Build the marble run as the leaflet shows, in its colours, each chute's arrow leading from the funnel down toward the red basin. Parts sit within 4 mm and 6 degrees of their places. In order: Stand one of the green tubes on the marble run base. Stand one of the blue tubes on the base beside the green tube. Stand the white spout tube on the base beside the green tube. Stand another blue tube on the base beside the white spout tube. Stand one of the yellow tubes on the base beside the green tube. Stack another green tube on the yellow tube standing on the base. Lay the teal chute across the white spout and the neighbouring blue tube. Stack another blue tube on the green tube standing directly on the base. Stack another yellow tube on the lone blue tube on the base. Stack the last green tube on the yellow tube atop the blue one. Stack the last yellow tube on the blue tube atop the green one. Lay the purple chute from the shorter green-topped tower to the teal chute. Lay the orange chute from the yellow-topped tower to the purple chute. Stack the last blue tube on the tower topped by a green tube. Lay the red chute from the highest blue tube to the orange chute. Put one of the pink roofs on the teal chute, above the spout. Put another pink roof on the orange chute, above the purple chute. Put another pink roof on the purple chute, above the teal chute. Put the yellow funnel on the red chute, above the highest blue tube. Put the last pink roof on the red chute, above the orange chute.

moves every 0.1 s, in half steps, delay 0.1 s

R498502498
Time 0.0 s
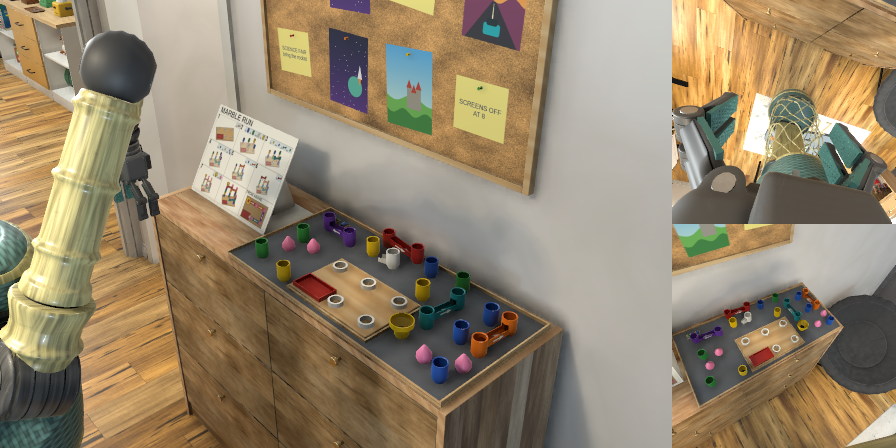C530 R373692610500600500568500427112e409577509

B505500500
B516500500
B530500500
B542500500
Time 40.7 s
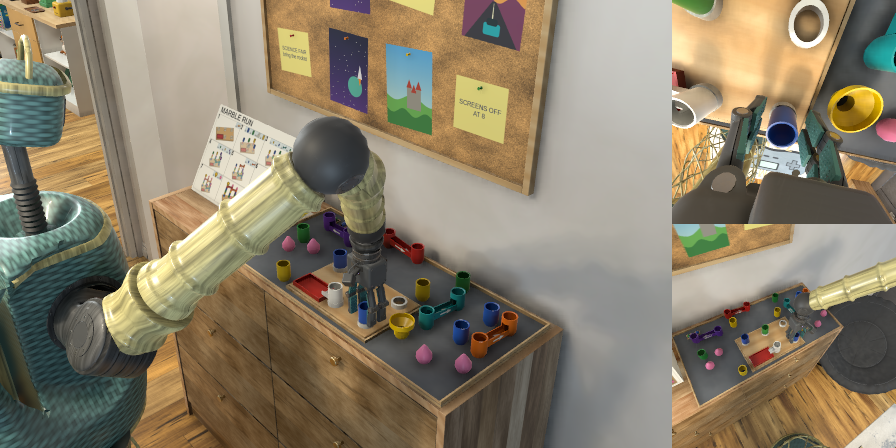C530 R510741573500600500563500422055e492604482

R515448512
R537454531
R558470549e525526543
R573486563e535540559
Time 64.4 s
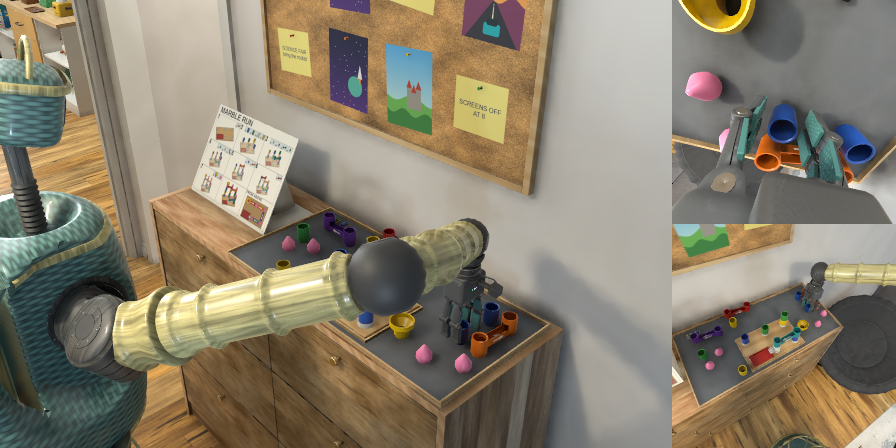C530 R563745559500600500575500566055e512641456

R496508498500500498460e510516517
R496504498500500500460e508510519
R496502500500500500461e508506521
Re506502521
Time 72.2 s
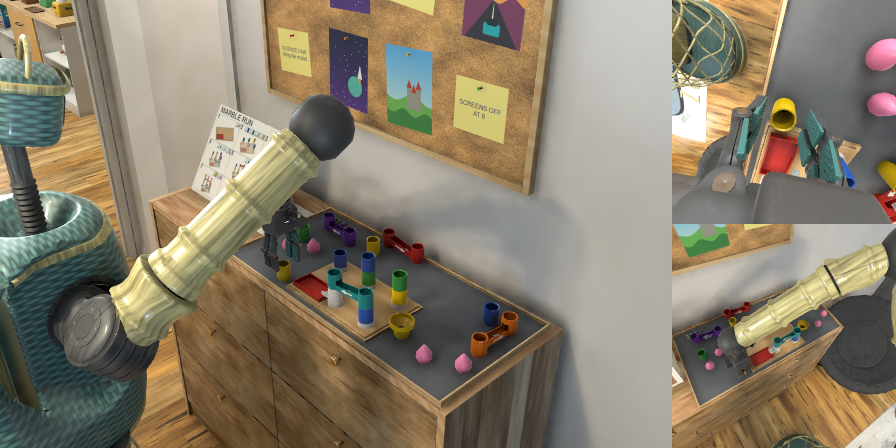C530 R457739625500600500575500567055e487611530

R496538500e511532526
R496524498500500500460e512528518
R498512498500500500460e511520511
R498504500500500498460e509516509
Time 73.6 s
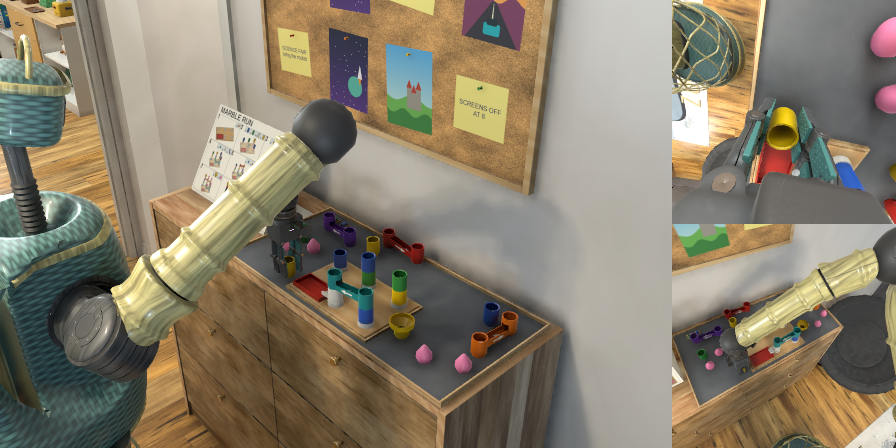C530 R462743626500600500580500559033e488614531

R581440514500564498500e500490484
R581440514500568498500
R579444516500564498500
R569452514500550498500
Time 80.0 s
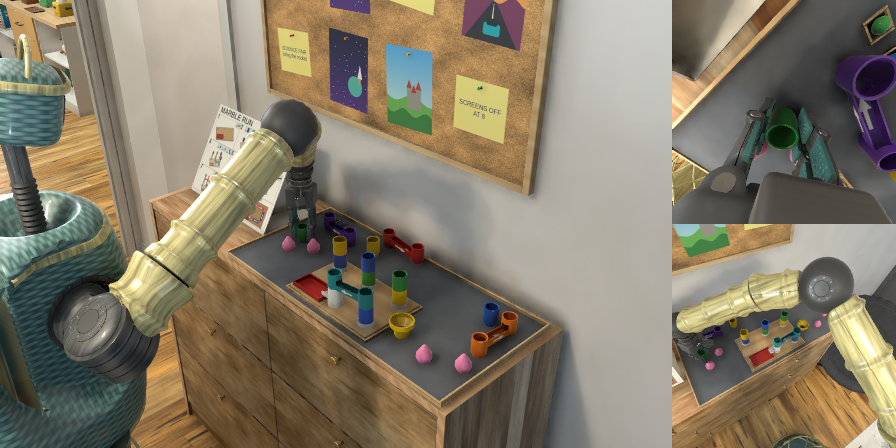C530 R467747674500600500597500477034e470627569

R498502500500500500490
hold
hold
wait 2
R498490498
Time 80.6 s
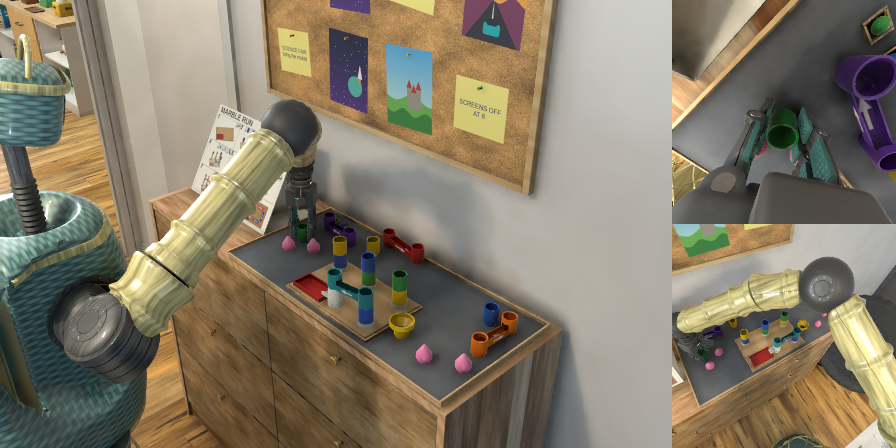C530 R467747674500600500597500476034e470627569

R500476496
R508456485500504500500
R516440470500510500500
R528432453500520500500e515470460
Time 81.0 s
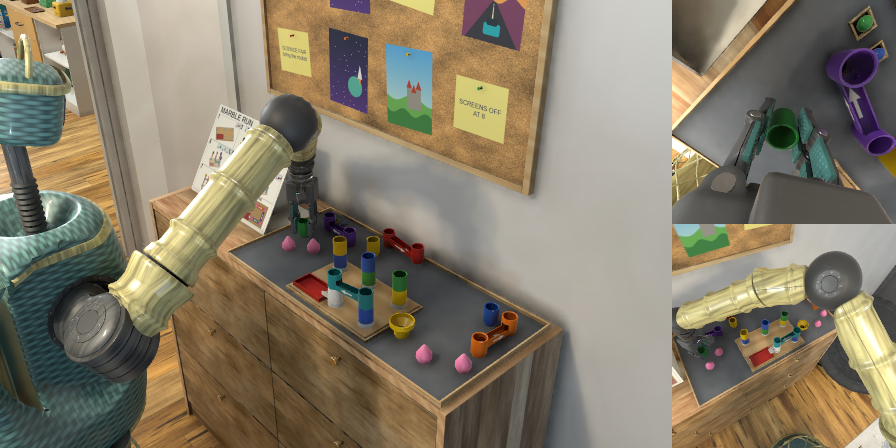C530 R469740672500600500597500474034e469623566

R535434440498528500500e518468452
R540440434498536500500e512464449
R542444433498544500500e508462451
R543446429498546500500e506464450
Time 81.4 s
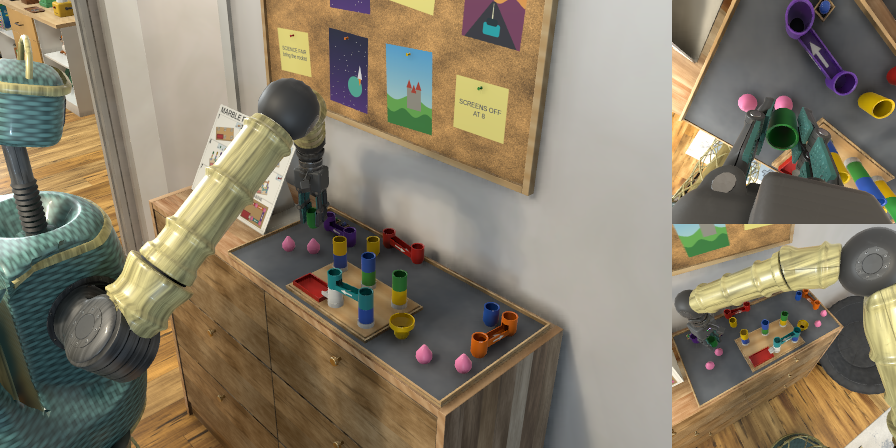C530 R477726659500600501588500452034e471611553

R545448427498546500500e504466450
R547452427500542500500e506472450
R547458429500534500500e508478453
R540468434498524500500e513486459
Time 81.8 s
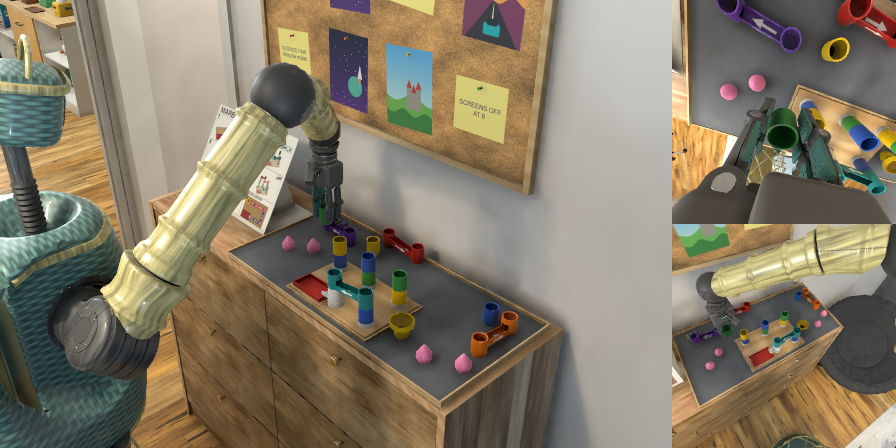C530 R487715644500600501568501426034e470600538

R533478444498516500500e516496470
R523490460498508500500
R513500477
R505504491
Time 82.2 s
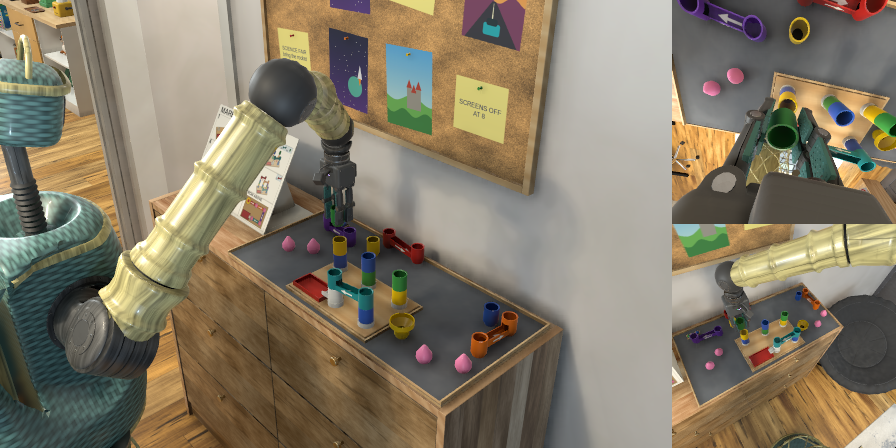C530 R494710633500600500560500420034e471595527

hold
hold
hold
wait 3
R496514498
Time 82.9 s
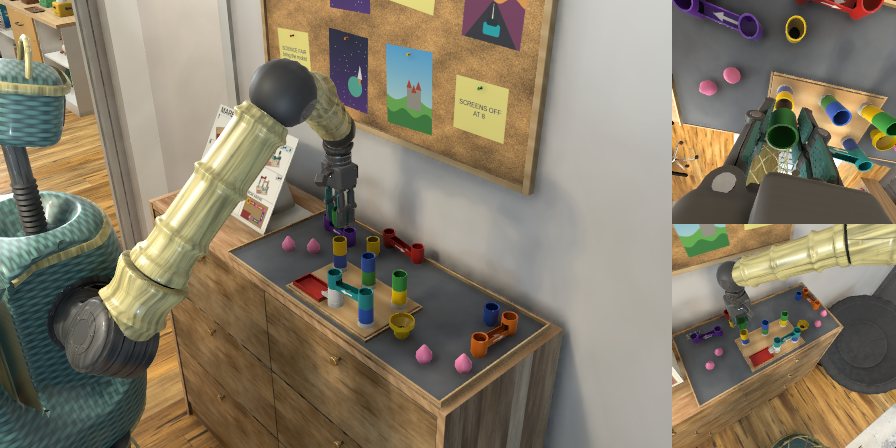C530 R495711633500600500560500420034e472595527

R497530496
R496544498
R498546498
R498538498
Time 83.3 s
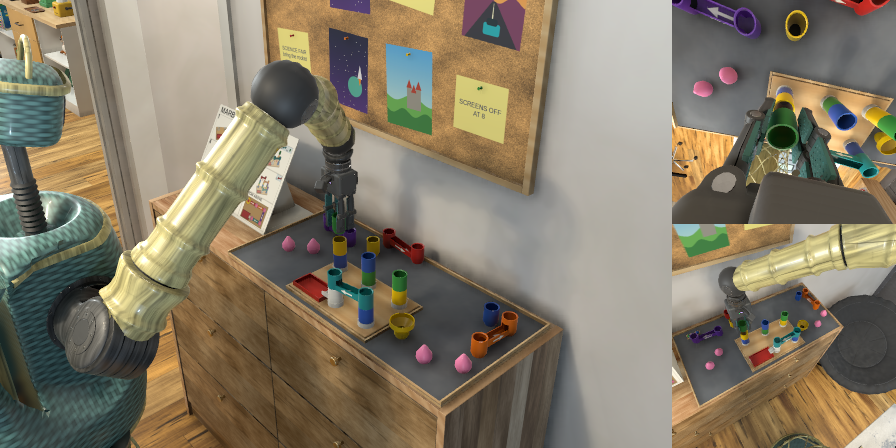C530 R494717632500600500560500420034e472596529

R498524498e520528519
R496516498
R498512498
R498508498
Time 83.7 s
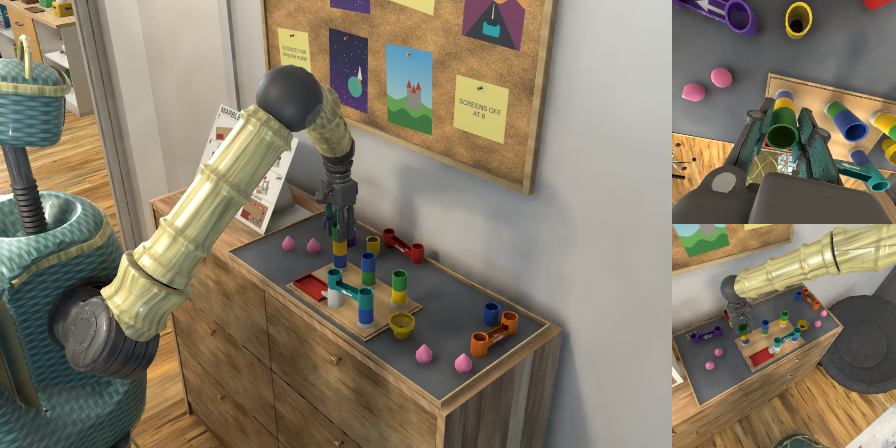C530 R494723632500600500560500420034e474599531

hold
hold
R498504498500502500521
R498502498
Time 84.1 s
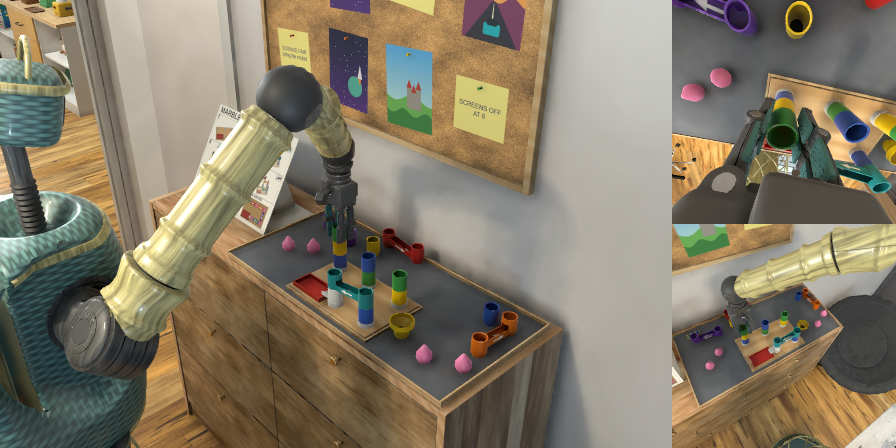C530 R494723632500600500560500420034e474599531

R498498500
R496496500
R496488500
R498474500
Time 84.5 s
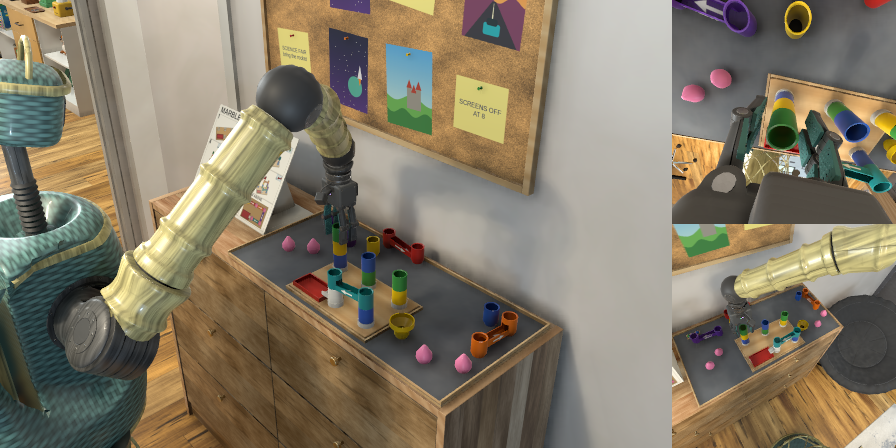C530 R494723632500600500559500420055e473598531

R504458502
R511448509
R529462530e519528523
R547486548
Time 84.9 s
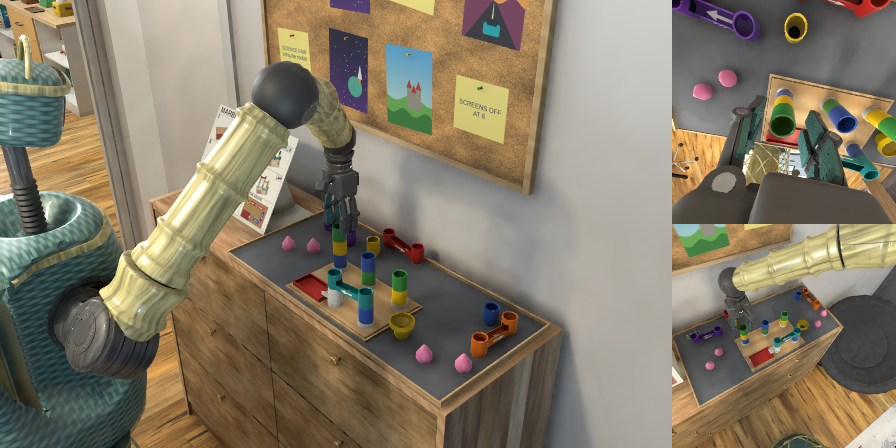C530 R496713634500600500559500420055e473597530

R561516560
R563540562
R554558555
R545570548e536590569
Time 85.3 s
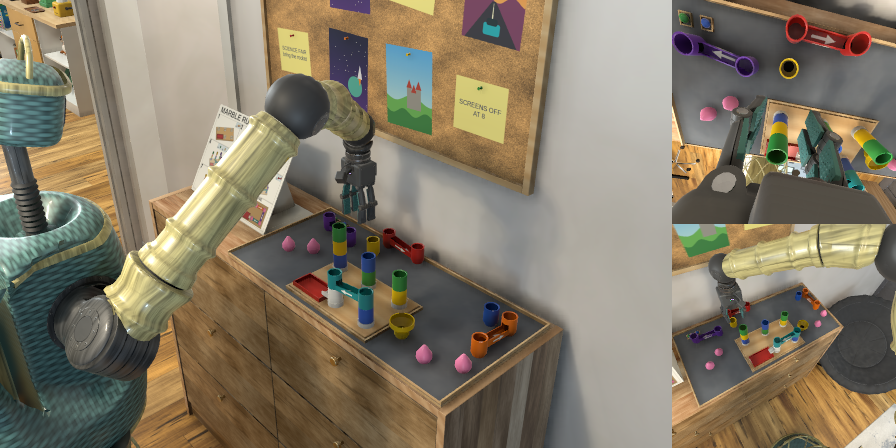C530 R508716646500600499559500419055e477606539

R532574534
R520572519
R507552507
R500530502
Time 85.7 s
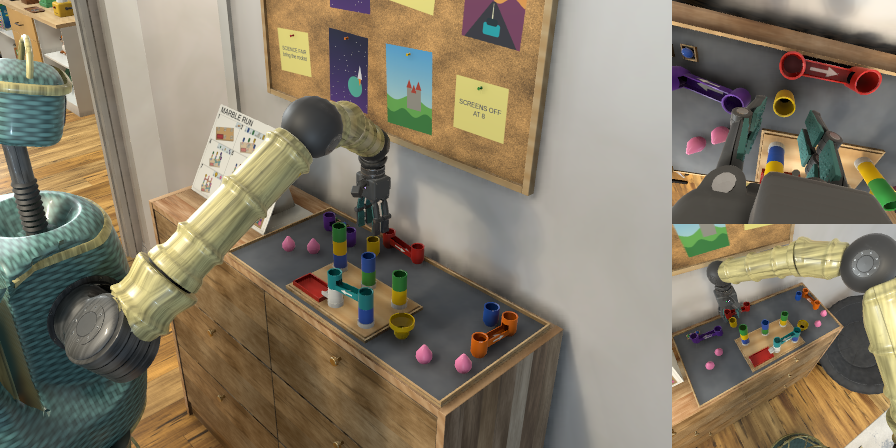C530 R516732653499600499559500419055e482619549

R498514500
hold
hold
hold
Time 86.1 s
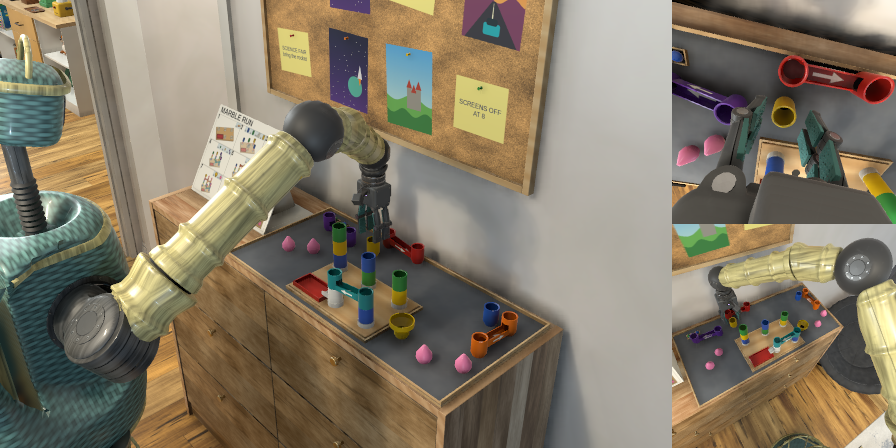C530 R517736654500600500559500419055e482621550

hold
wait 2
R498514498
R498528498
R498542500
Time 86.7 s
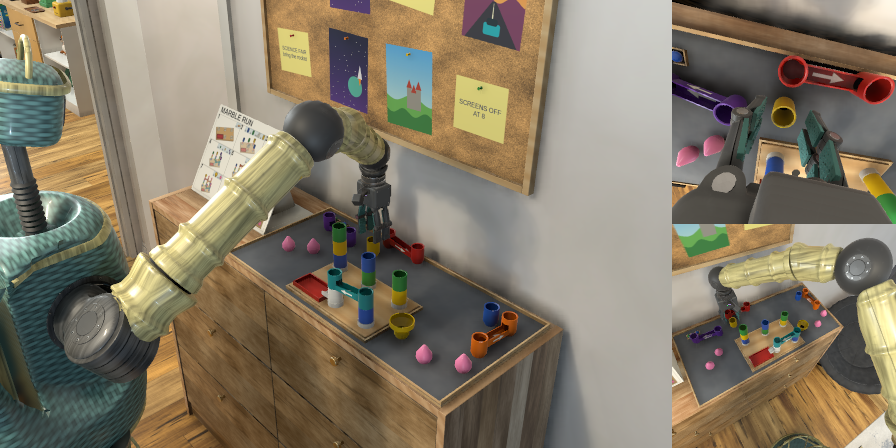C530 R517736654500600500559500419055e483622550

R498546500
R496536498e518544516
R496520500500498500460e514536514
R498510498500500500460
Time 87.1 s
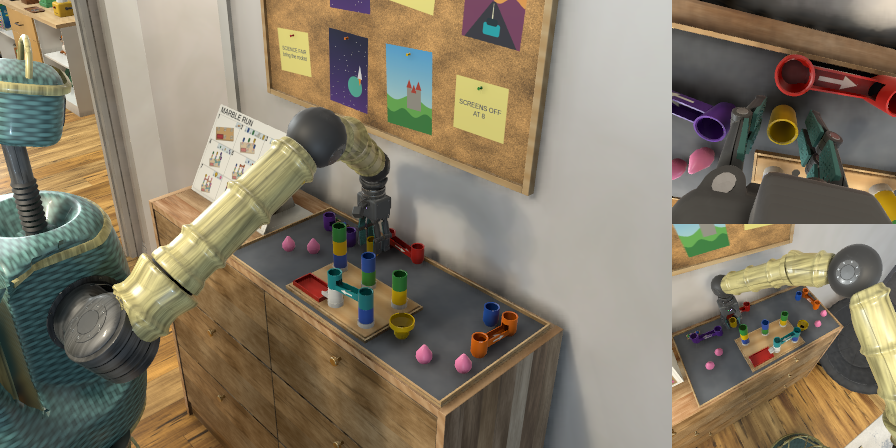C530 R517745654500600500559500419055e484626552

R498506498500500500460
R498504500500500500466
hold
hold
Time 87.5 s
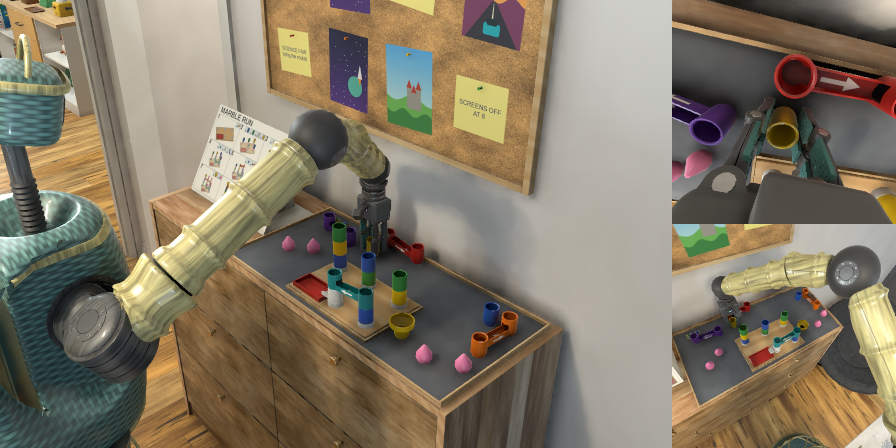C530 R517746654500600499559500420034e485627553

R497492494
R496478485
R496456467
R494440449
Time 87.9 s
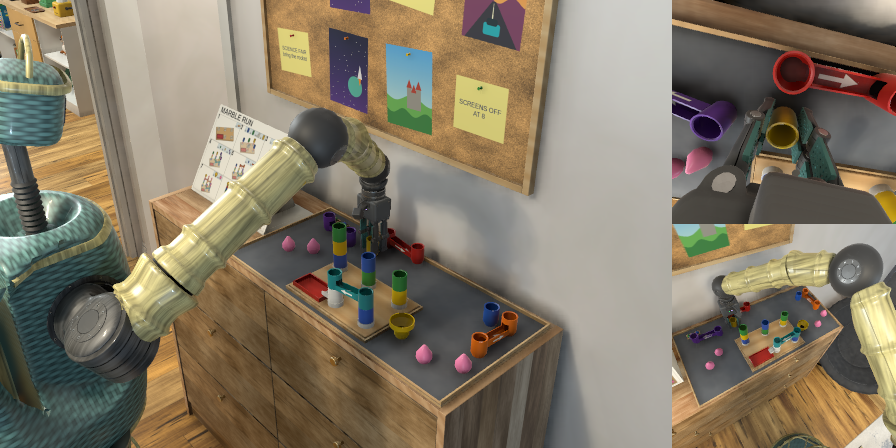C530 R517745653500600499559500420034e484625551

R492432437
R491430428500500500500e505460440
R491432424e506462434
R491434422e502464436
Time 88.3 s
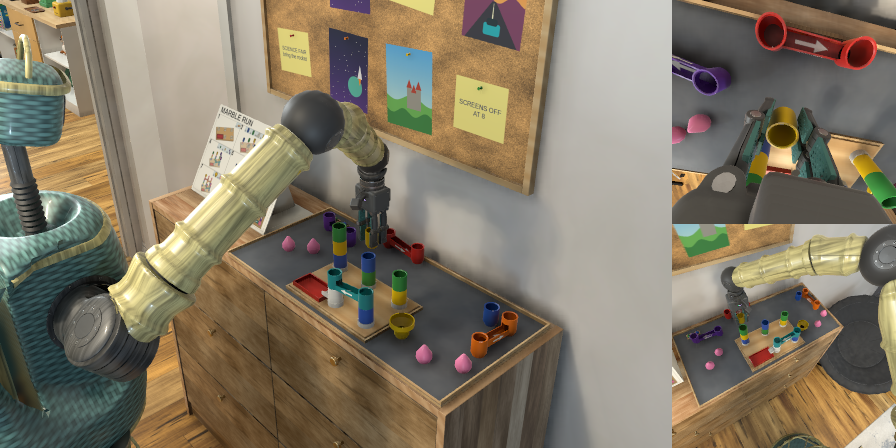C530 R515730640500600501559500420034e483611537

R492436420e500466437
R490438420e500468436
R491448426
R492462435
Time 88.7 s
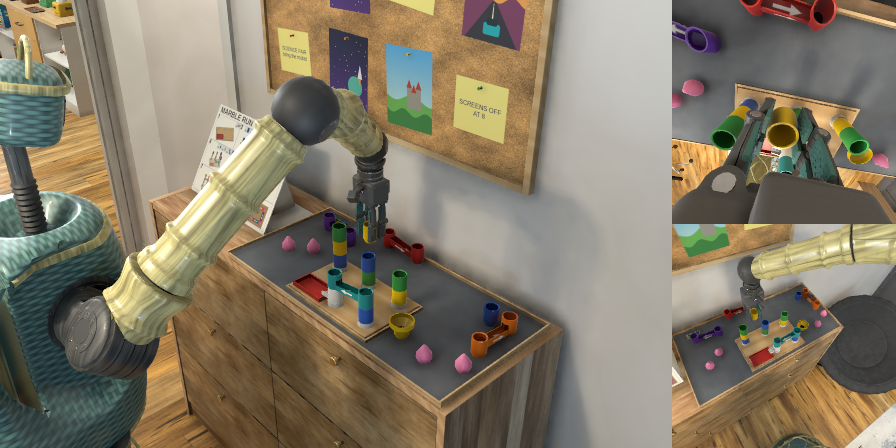C530 R514716623501600501560500420034e481599519

R494480453
R495492471
R497500488
R497502496
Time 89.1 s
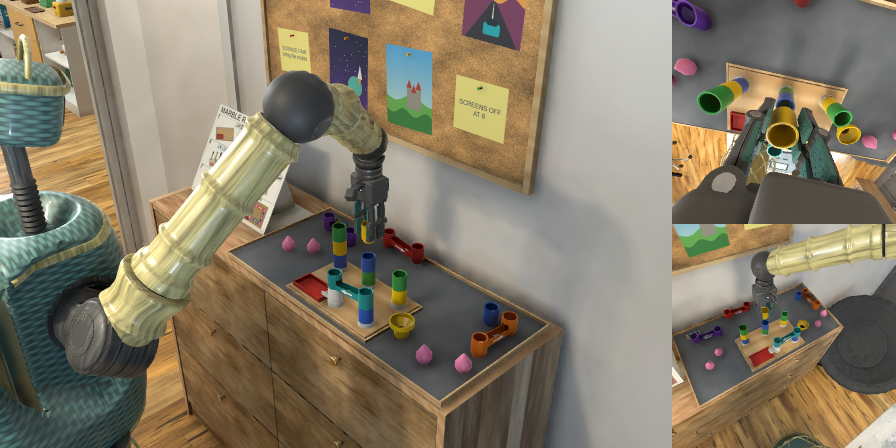C530 R513710612500600500560500420034e479594509

hold
hold
hold
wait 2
R498514498
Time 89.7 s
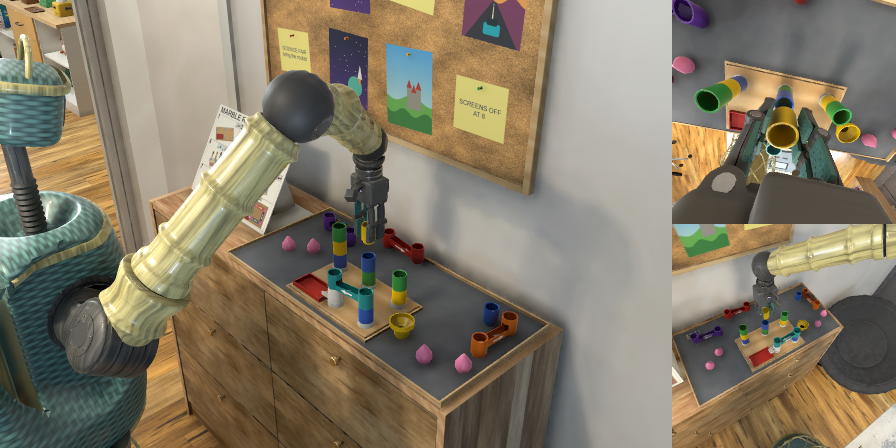C530 R513711612500600500560500420034e479594508

R496530498
R496544498
R498546500e525532529
R498536498
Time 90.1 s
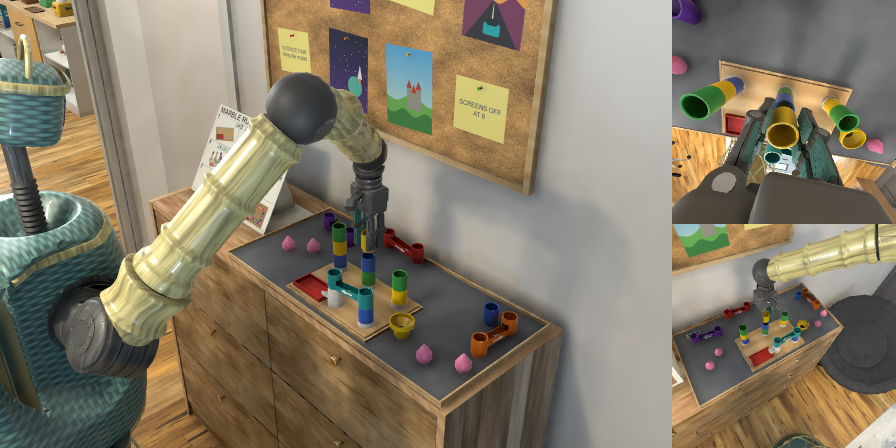C530 R512718612500600500560500420034e480596511

R498524498
R496514498
R496512500
hold
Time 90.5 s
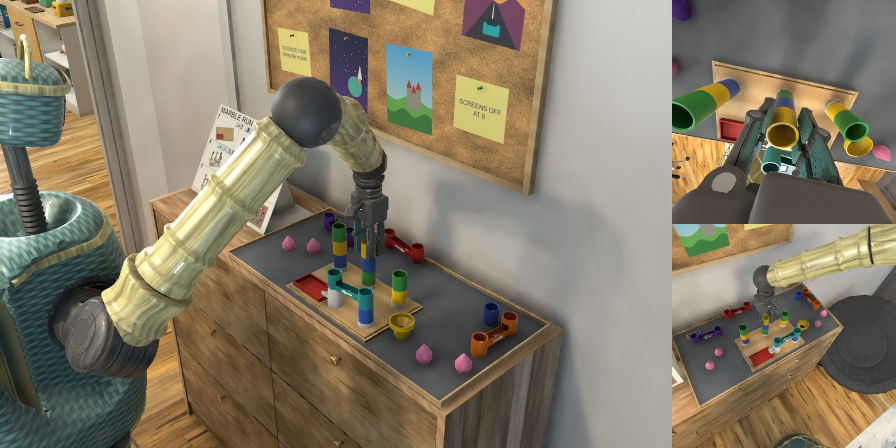C530 R512723611500600500560500420034e482598512

hold
R498504498500500500518
R498500498
hold
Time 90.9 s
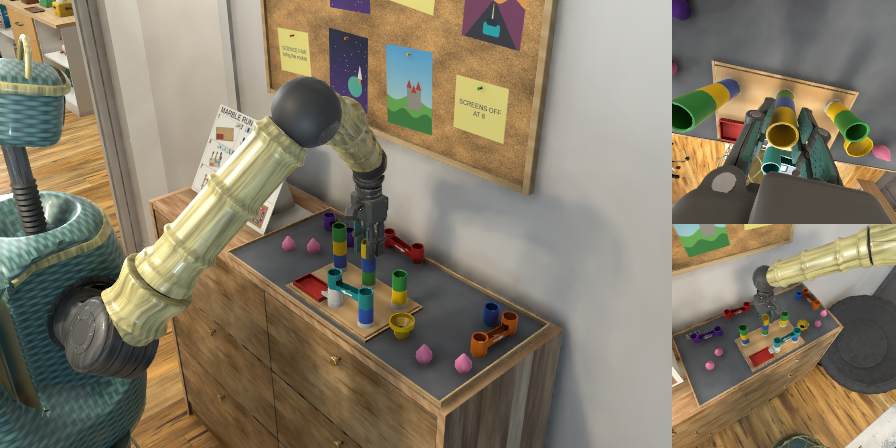C530 R512723611500600500560500420037e482598513

R498496500
R496486500
R496470500
R498448500500502500500
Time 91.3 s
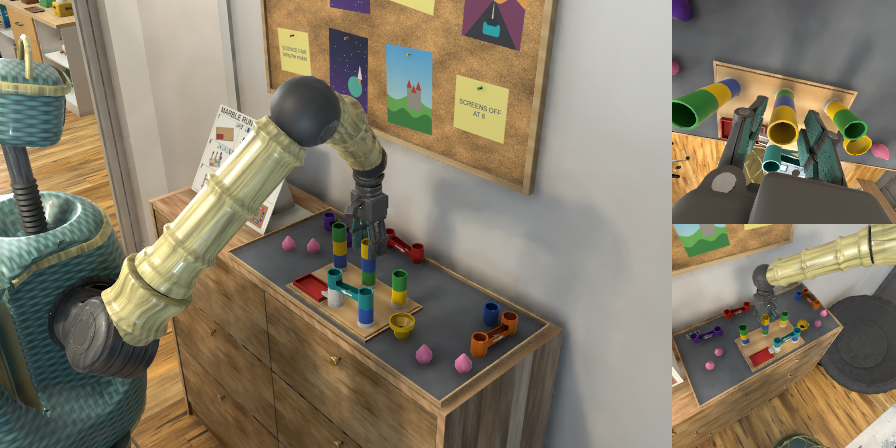C530 R512721612500600500560500420052e482598512

R498434504500506500490e496496500
R489440525500516500500e489498523
R482458552500530500500e479500558
R474484579500544500500e470508595
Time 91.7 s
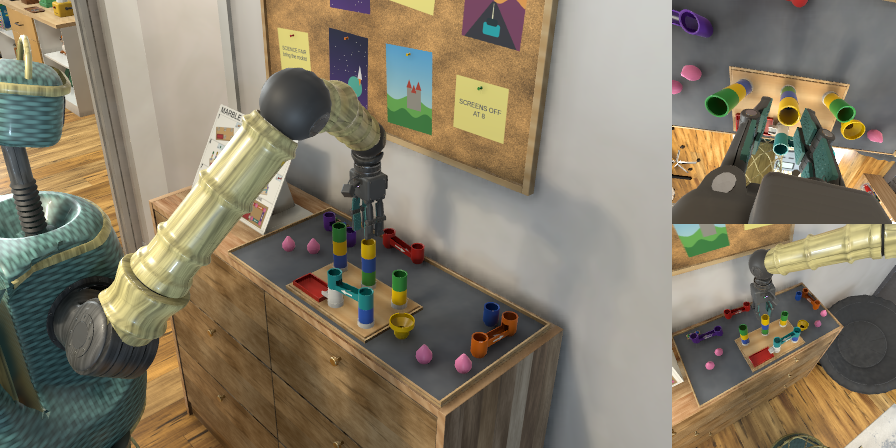C530 R511708615500600500552500414042e478594510

R468504597500556500500e465518619
R468518601500566498500e460528630
R468528599500570498500e458536630
R468536599502574500500e458546628
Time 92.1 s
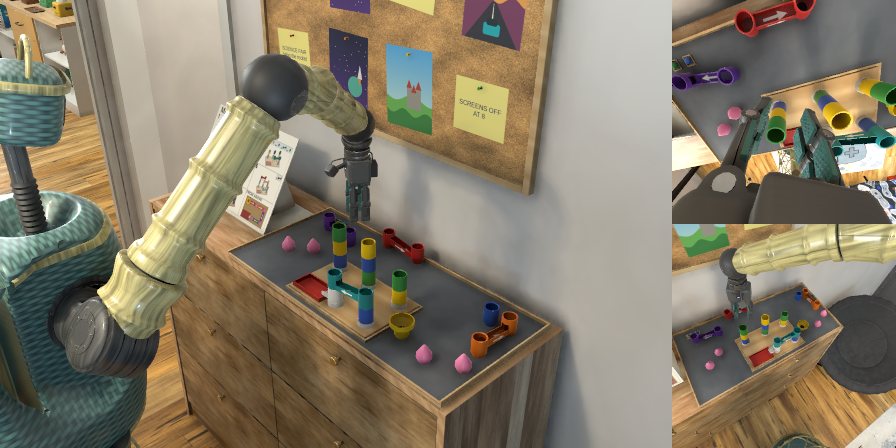C530 R505709636500600499509499400042e468594531

R468540597502576498500e457552624
R468546595502576498500
R469550593502574498500
R471554587502568498500
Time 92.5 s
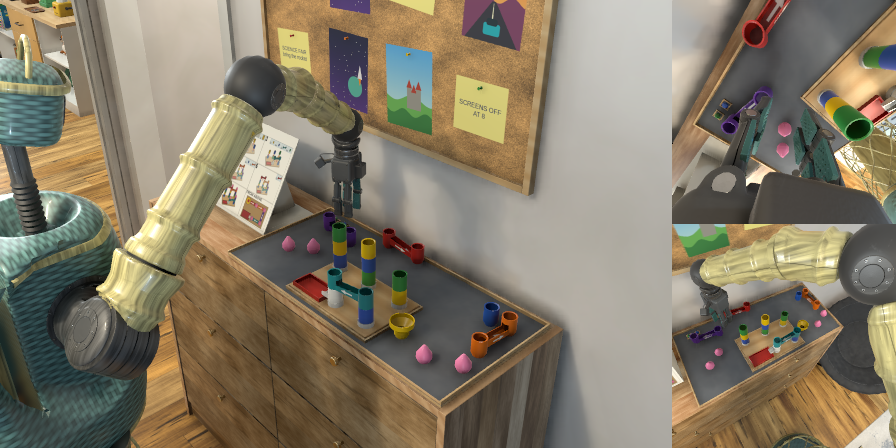C530 R498718658500600499453499412042e456601556

R474558581502560498500
R478556568502548498500
R482552548502534498500e510574554
R491542527502520498500e529560530
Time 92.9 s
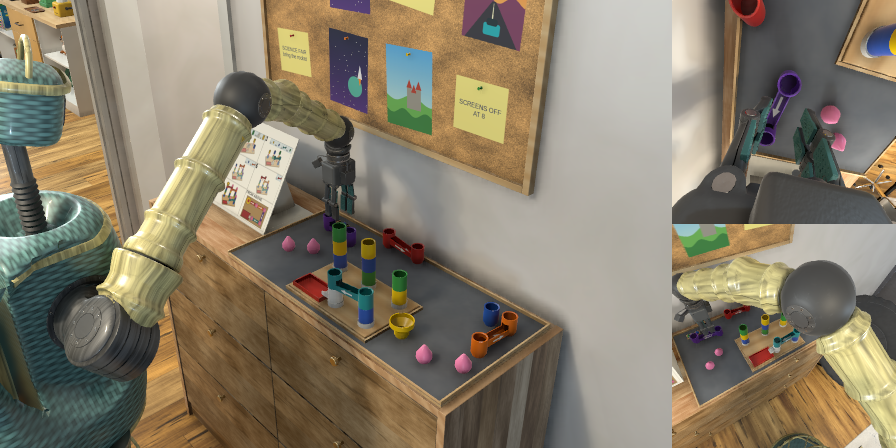C530 R493731675500600499421499439042e446614575

R499528508502512500500e530546518
R500514502e523534511
hold
hold
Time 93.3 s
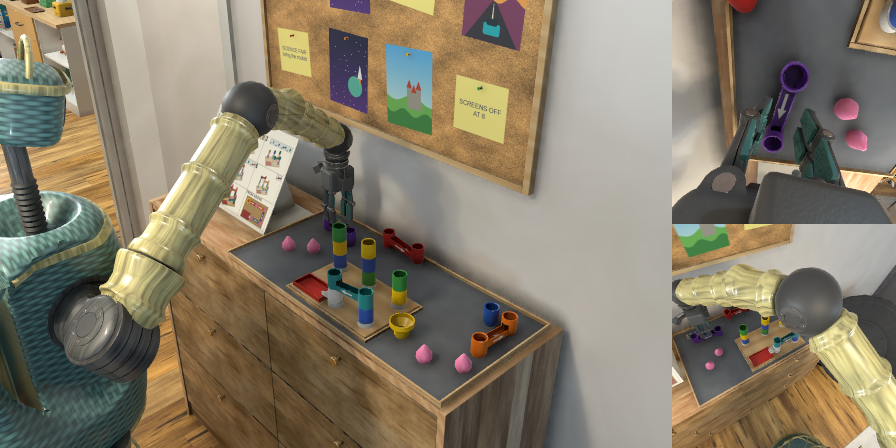C530 R492736678500600499416499445042e449620578

hold
hold
hold
hold
R498512498
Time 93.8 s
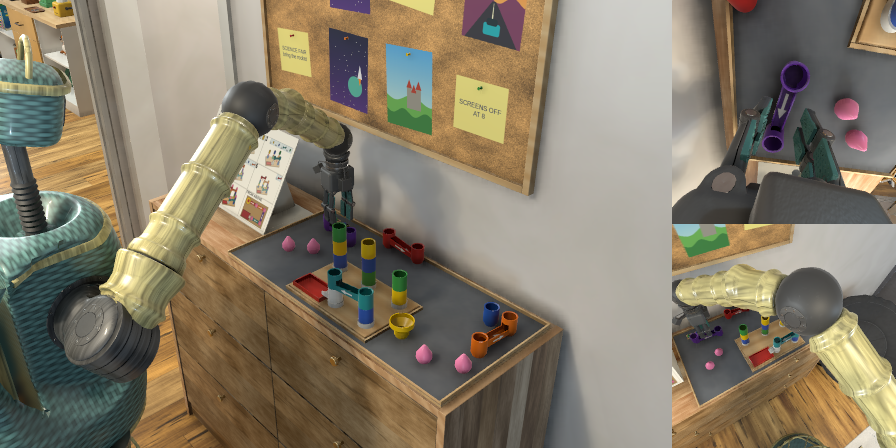C530 R493736678500600500416500445042e449620578

R500528496
R502546496
R504554498
R500544498
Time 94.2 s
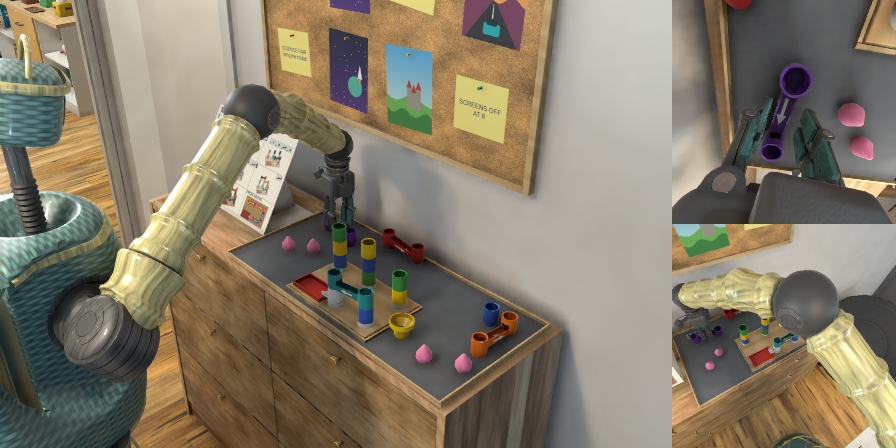C530 R493742678500600499416499445042e450623580

R498524498502502500460
R498510498502502498460
R498504498500500498460
R496502500500500500472
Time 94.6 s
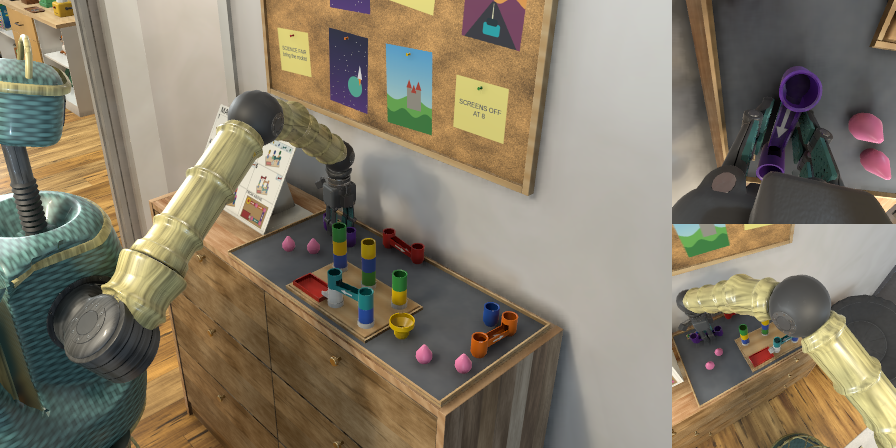C530 R494748677500600500416500446028e451626581

hold
R498502498
hold
hold
R499488494500496500500
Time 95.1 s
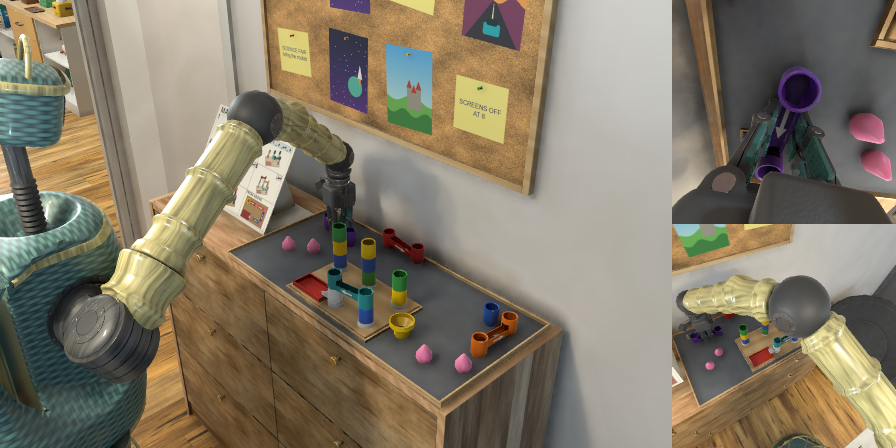C530 R494748678500600500416500446022e451626581

R499472488500492500500
R503448472500484500500
R508430455500474500500e527468459
R511422439500464500500e537456442
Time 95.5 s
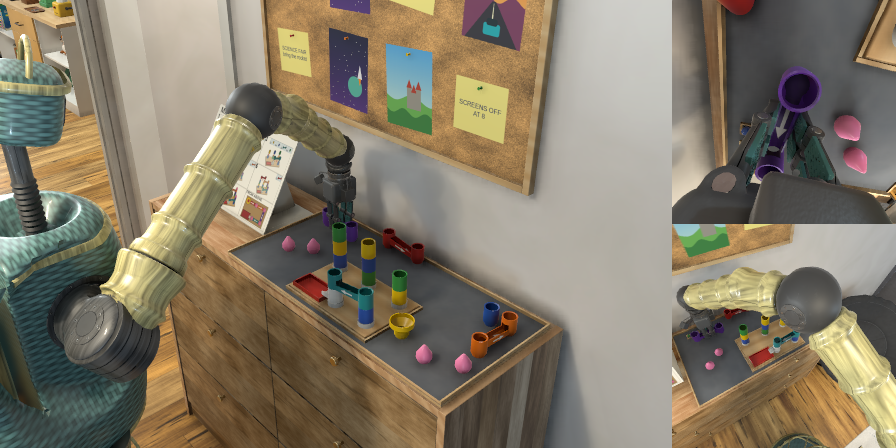C530 R494740674500600500421500438022e451621578

R515420427498456502500
R516424421498450502500
R516428417498448500500
R517432413498444500500
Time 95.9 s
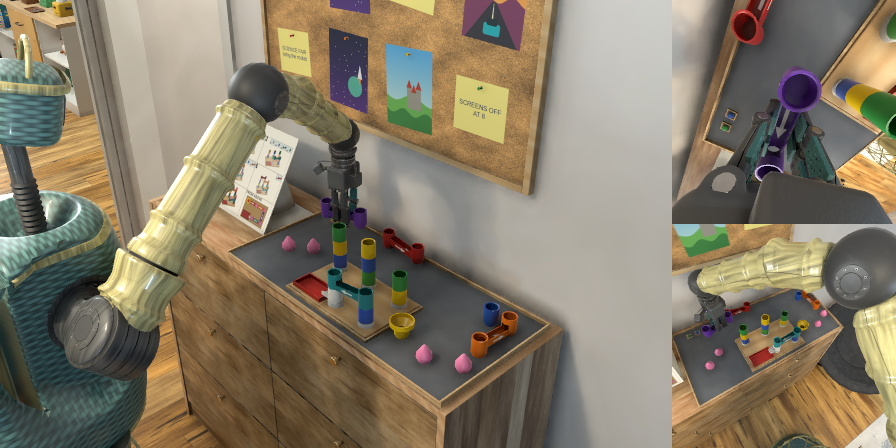C530 R498721655500600500452501412022e458602556

R517436409498442502500e553474412
R519442406498440502500e558480404
R520448404498438502500e556486406
R520454400498440500500e554492404
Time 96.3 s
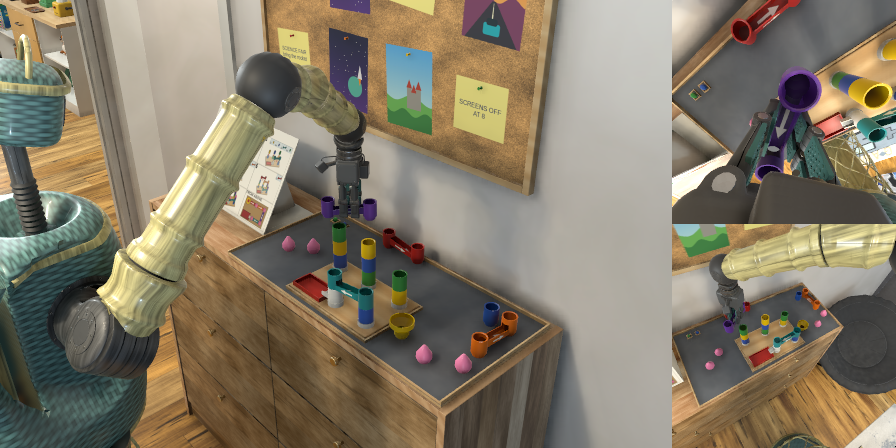C530 R502710638500600500490500400022e464595538

R518462399498442500500
R521474394498442502500
R523488392498446502500
R523506392498450500500e553520410
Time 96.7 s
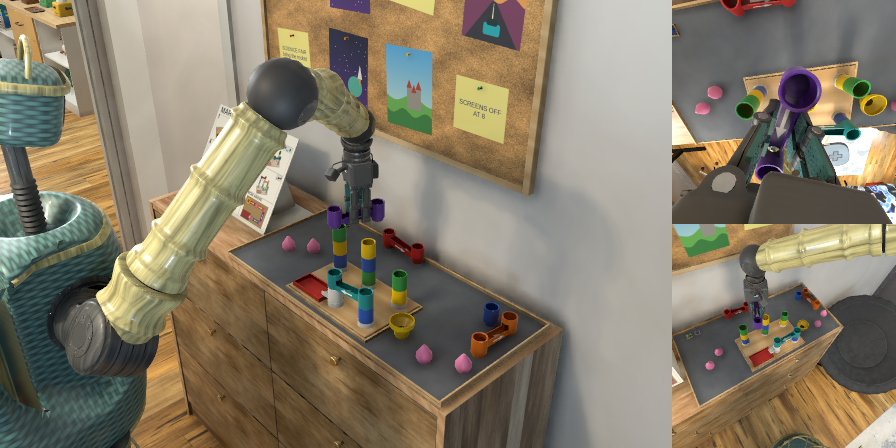C530 R506702616500600500534500406022e473590513

R518524397498456500500e552528418
R515538413498464500500
R512546433498472500500
R507538459498484500500
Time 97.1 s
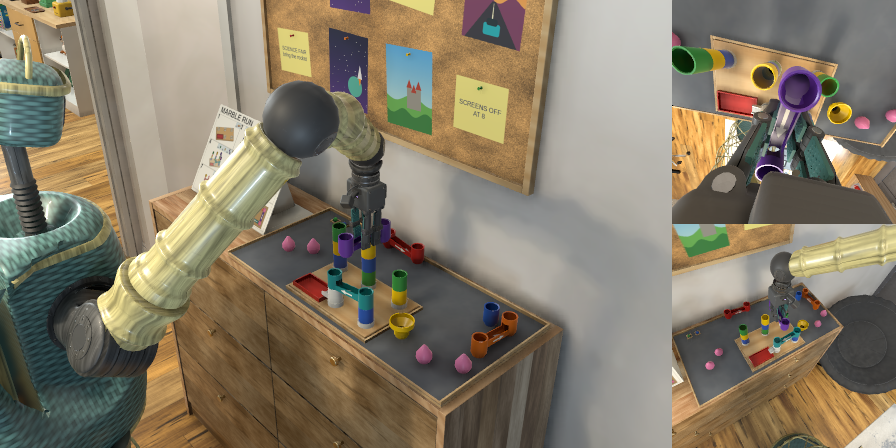C530 R511708595500600500561500421022e481593491

R503524476500492500500
R499510490500496500500
R498504496
hold
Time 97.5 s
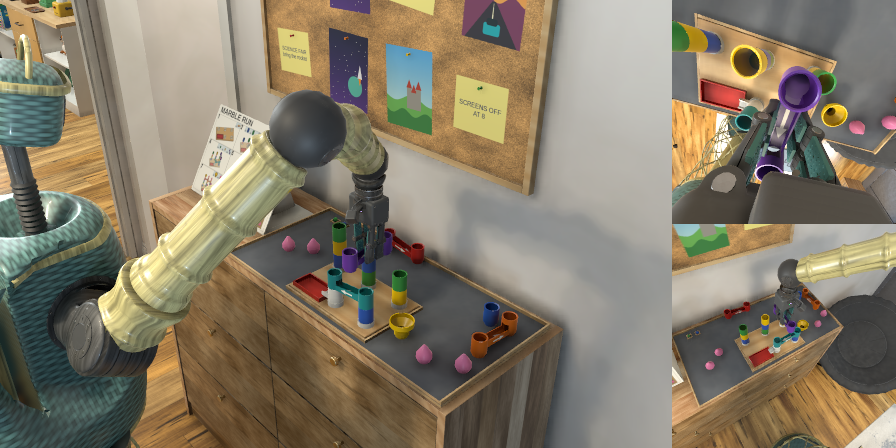C530 R512713591500600500566500425022e484595487

hold
hold
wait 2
R505490493
R512480483
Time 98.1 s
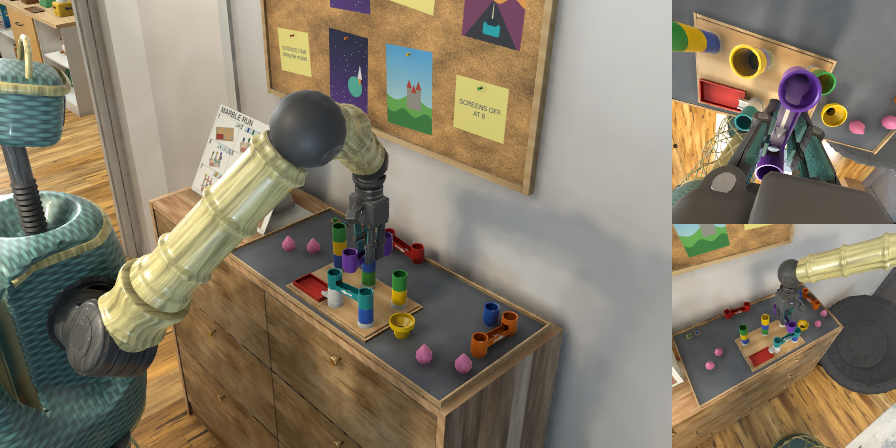C530 R512713591500600500566500425022e484595487

R524476471e516514482
R533486462e521520478
R530520465e525526495
R519554478e530530518
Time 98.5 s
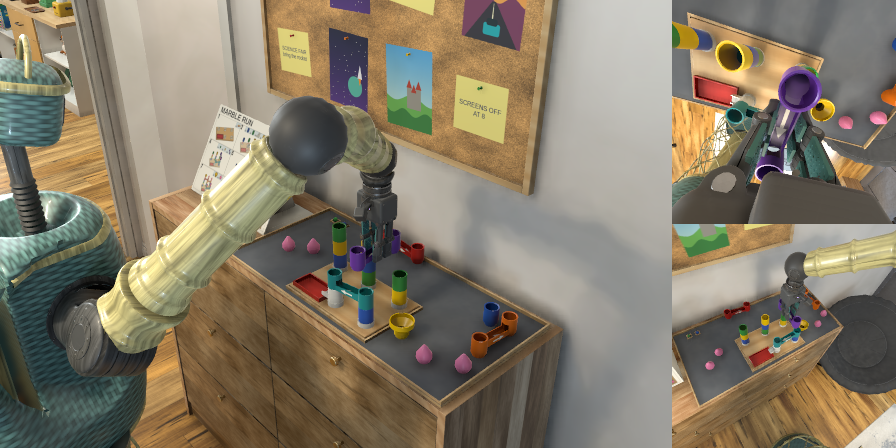C530 R517709585500600500566500425022e485596480

R507562491e530528532
R500554496e526526535
R498538498
R498524498
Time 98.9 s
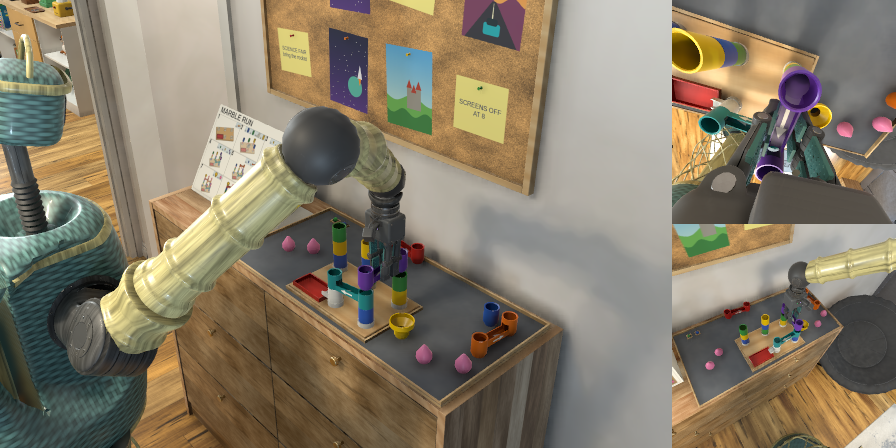C530 R520721582499600500566500425022e489600481

R498514498
R496512500
hold
hold
